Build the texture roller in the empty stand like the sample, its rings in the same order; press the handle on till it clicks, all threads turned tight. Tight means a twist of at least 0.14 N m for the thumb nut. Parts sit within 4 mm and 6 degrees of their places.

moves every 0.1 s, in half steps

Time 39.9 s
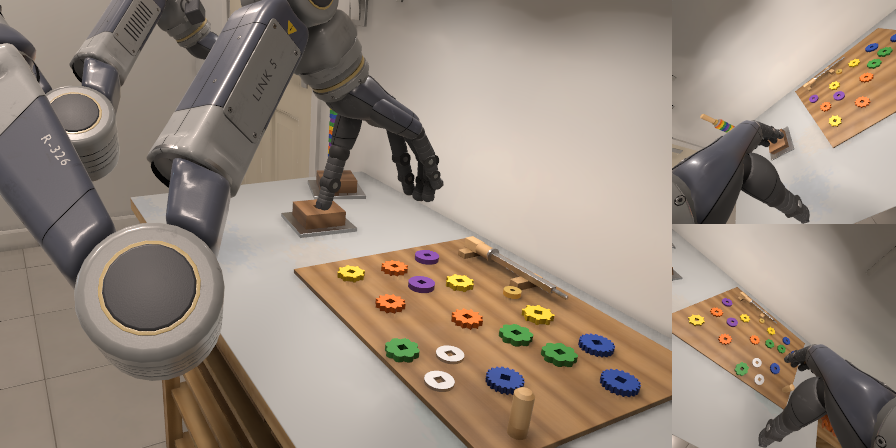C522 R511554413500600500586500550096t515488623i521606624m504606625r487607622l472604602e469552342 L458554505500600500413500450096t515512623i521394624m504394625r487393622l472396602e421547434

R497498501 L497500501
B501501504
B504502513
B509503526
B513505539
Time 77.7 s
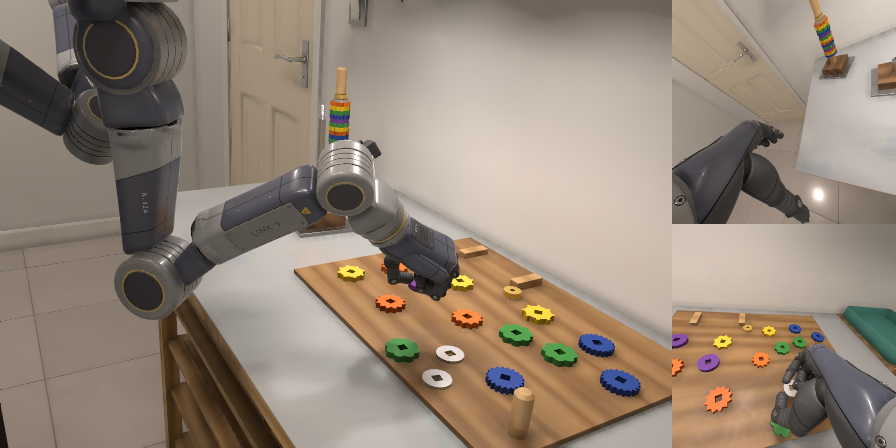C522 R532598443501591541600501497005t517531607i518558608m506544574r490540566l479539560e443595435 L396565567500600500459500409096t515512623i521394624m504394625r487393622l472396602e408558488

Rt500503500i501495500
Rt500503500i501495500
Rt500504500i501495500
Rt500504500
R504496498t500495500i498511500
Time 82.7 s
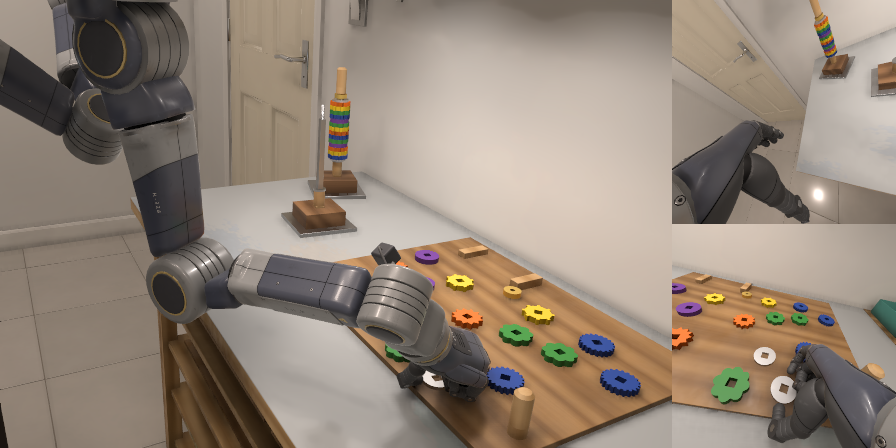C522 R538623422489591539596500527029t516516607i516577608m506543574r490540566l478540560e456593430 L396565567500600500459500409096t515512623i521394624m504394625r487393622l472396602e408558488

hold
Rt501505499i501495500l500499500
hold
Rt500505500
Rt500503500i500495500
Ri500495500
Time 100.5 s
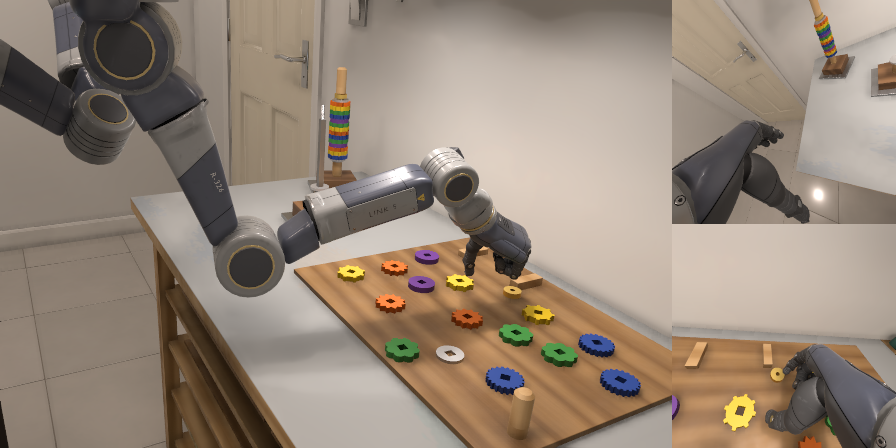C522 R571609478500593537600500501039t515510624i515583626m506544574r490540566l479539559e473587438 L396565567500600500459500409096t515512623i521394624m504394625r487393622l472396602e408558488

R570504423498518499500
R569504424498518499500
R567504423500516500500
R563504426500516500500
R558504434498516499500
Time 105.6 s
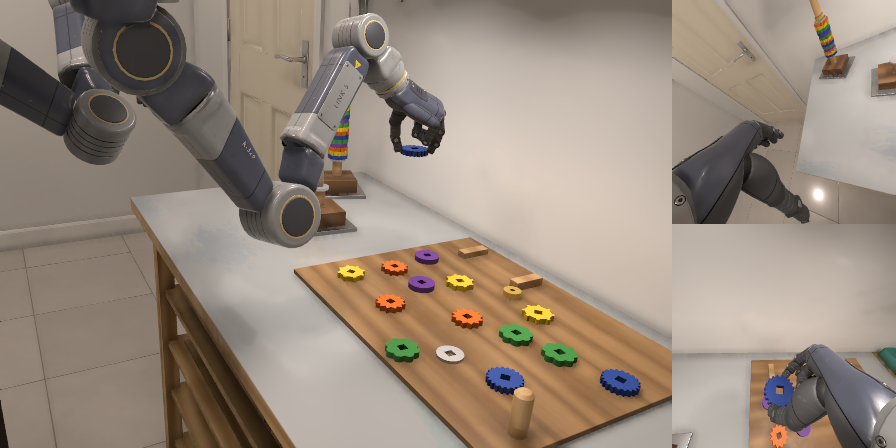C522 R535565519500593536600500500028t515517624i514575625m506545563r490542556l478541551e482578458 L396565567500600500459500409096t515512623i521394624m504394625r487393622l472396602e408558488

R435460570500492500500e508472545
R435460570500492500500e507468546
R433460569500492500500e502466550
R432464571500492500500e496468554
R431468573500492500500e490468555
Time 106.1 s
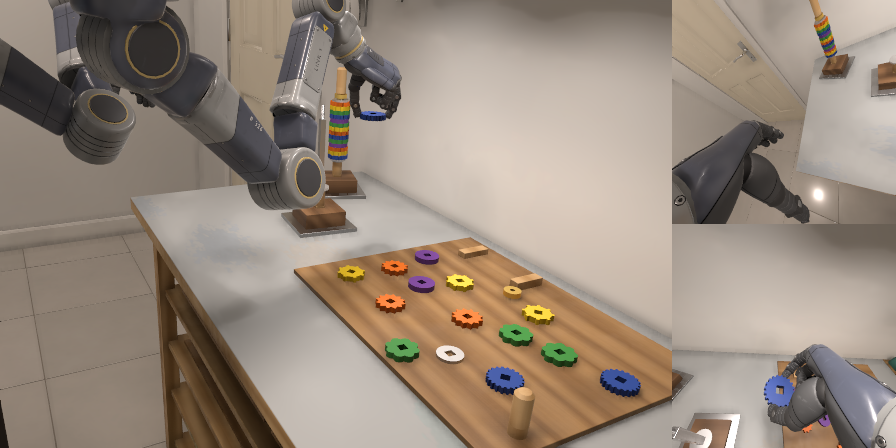C522 R517555540497593536600500507028t515517624i514575625m506545563r490542556l478541551e483569472 L396565567500600500459500409096t515512623i521394624m504394625r487393622l472396602e408558488

R431476573502492501500t500515497e485470552
R432484571502492501500
R440492562500494500500
R449498554501496498500
R459502541501496498500
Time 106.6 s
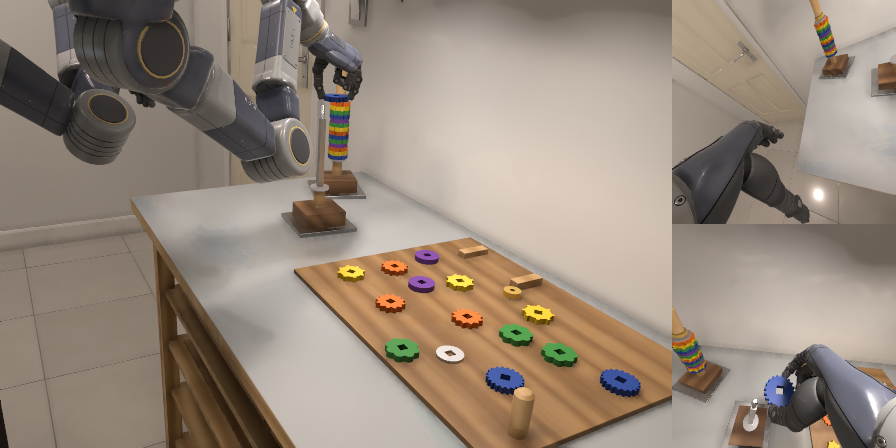C522 R500552559495593536599500513028t515517624i514575625m506545563r490542556l478541551e477562484 L396565567500600500459500409096t515512623i521394624m504394625r487393622l472396602e408558488

R471502529500496500500
R480500518
R487500511502498501500
hold
hold
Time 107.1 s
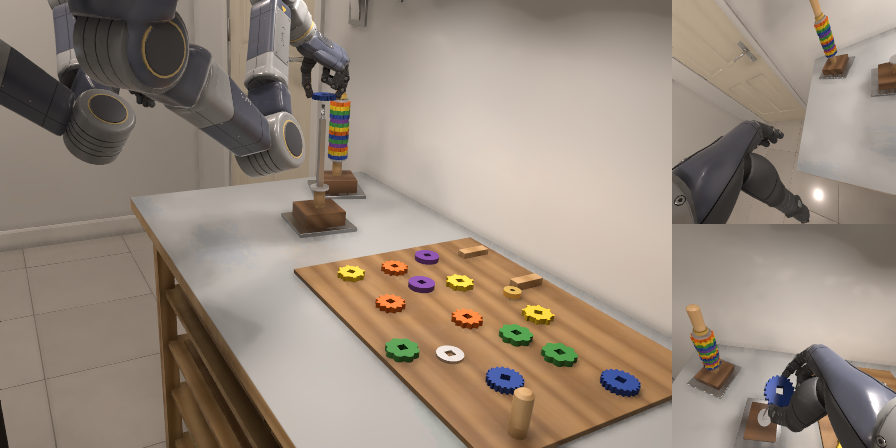C522 R495552564494593536599500515028t515517624i514575625m506545563r490542556l478541551e475561487 L396565567500600500459500409096t515512623i521394624m504394625r487393622l472396602e408558488

hold
hold
R498498499
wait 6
R497514498500502500500
R497530498501504503500
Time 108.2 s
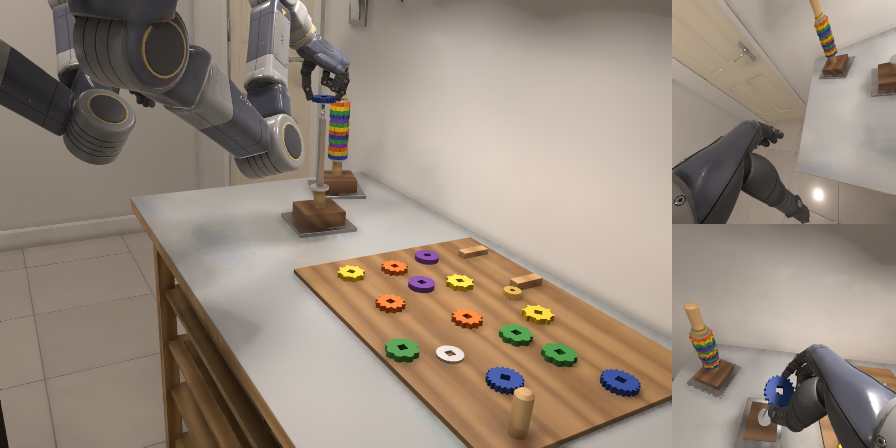C522 R495555564494593536599501514028t515517624i514575625m506545563r490542556l478541551e474562487 L396565567500600500459500409096t515512623i521394624m504394625r487393622l472396602e408558488

R497540498
R498544499
R498546499
R497548498e497524477
R498560496
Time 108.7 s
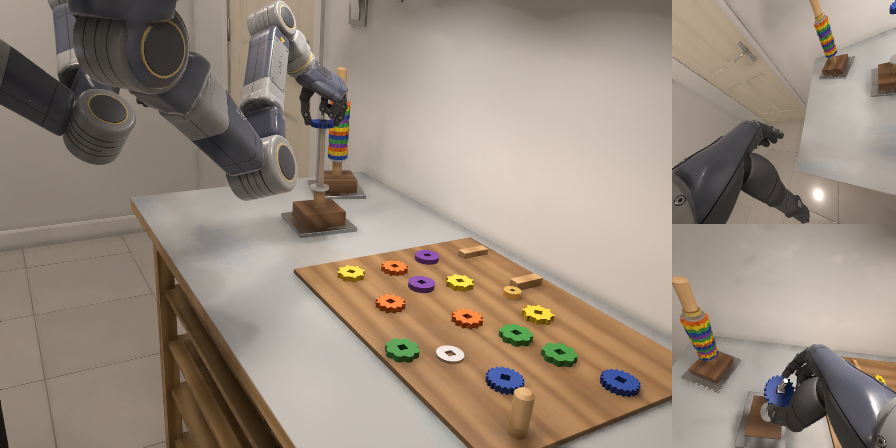C522 R495568564494593536599502514028t515517624i514575625m506545563r490542556l478541551e472569481 L396565567500600500459500409096t515512623i521394624m504394625r487393622l472396602e408558488

R499574497
R498584499
R498586499
R498576499
R498564499
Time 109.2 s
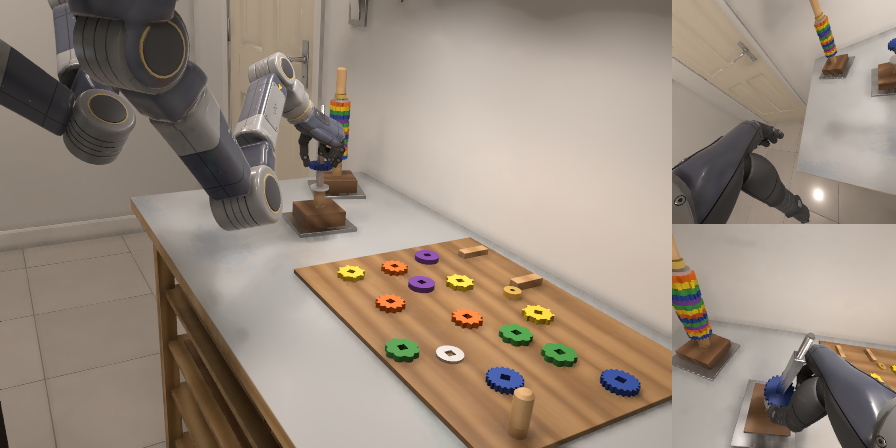C522 R495591564493593536599502514028t515517624i514575625m506545563r490542556l478541551e468579472 L396565567500600500459500409096t515512623i521394624m504394625r487393622l472396602e408558488

R498550499
R499536497t500512498i502489498
R498522496t500504500i501496500
R497512498t500499500i500501500
R498506499t500498500i499502500
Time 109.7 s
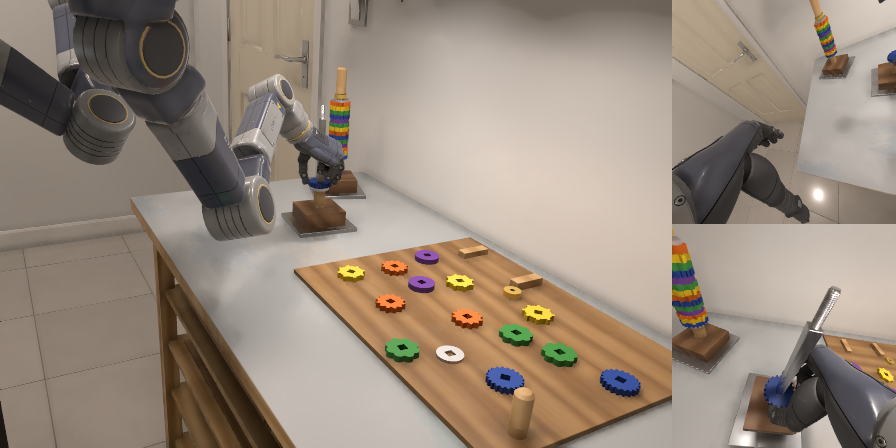C522 R495599564494593536599502514030t514515624i515577625m506545563r490542556l478541551e465582469 L396565567500600500459500409096t515512623i521394624m504394625r487393622l472396602e408558488

Rt500497500i499503500
Rt500496500i500504500
Rm500499505r500500503l500500503
Rm500498507r500499504l500499503
Rt501500500i501501500m500499507r500500505l501498506
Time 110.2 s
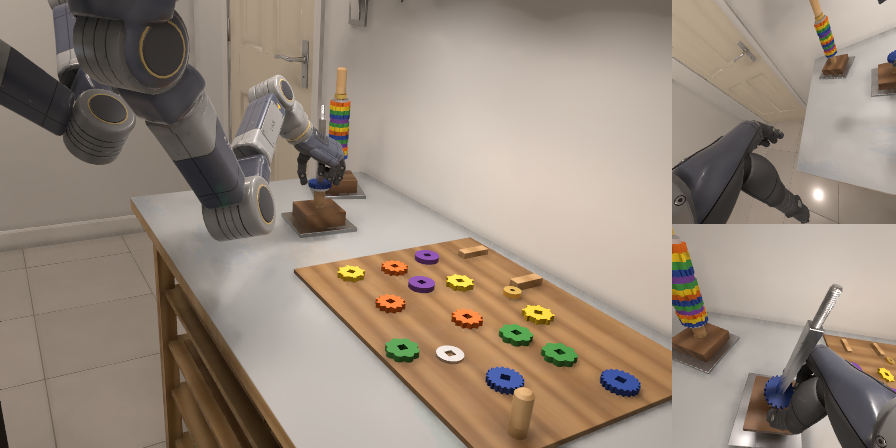C522 R495599564494593536599502514036t514512624i514581625m506543569r490542559l478541554e465582469 L396565567500600500459500409096t515512623i521394624m504394625r487393622l472396602e408558488

Rm500500506r500499505
Rr500500503l500500503
R498498496t500498500i500502500m500500503r500500502l500500502
R501494479r500500502
R504492458
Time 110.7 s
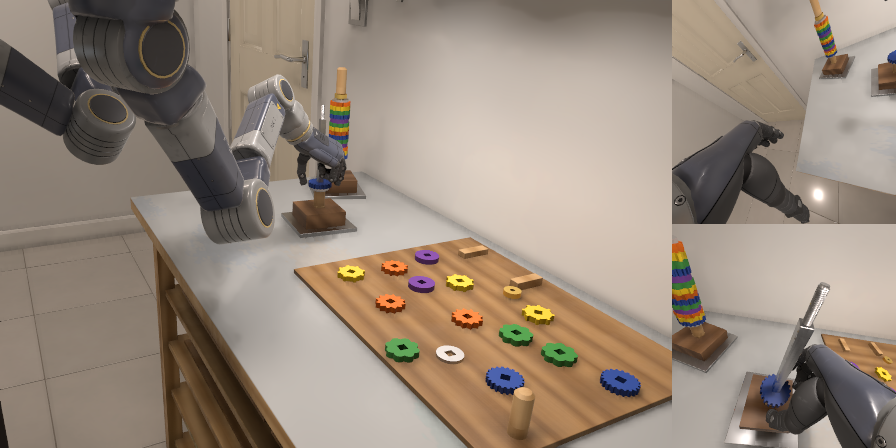C522 R495598561494593536599502513038t515510624i515583625m506543574r490541565l478539559e465583467 L396565567500600500459500409096t515512623i521394624m504394625r487393622l472396602e408558488

R510492433500498500500i500501500l501500501e497524451
R514494415500494500500r500499501e490530436
R519502406500484500500e475534425
R522514406500476500500e464532420
R523520407500472500500
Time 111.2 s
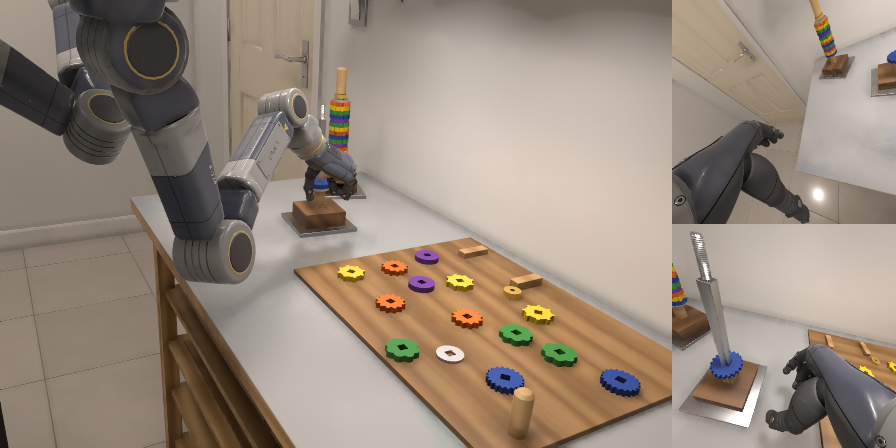C522 R500599539490593535597502525039t515510624i515584625m506543574r490540566l479539559e459591449 L396565567500600500459500409096t515512623i521394624m504394625r487393622l472396602e408558488

R524524409499468497500
R526526410499466497500
R525526412498464499500
R524526414498466499500
R524524417499468497500
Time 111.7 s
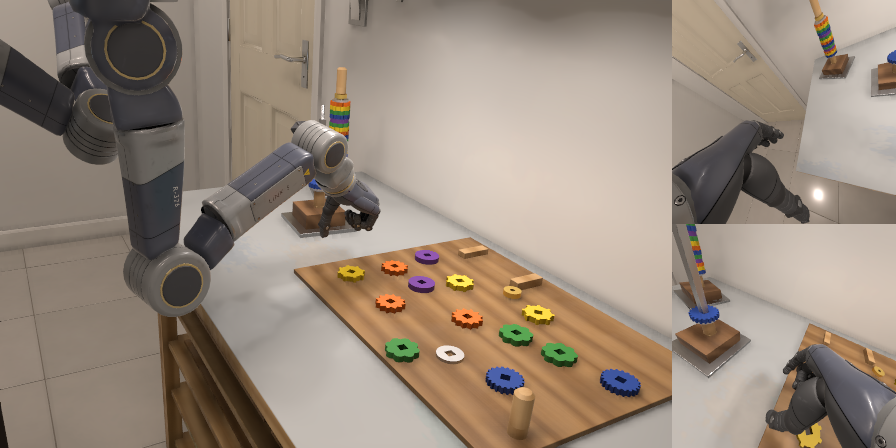C522 R507606514480593530584501554039t515510624i515584625m506543574r490540566l479539559e446595436 L396565567500600500459500409096t515512623i521394624m504394625r487393622l472396602e408558488

R521522426499470497500
R516518438500474500500
R513514452500480500500
R510510464498486499500
R505506475498492499500
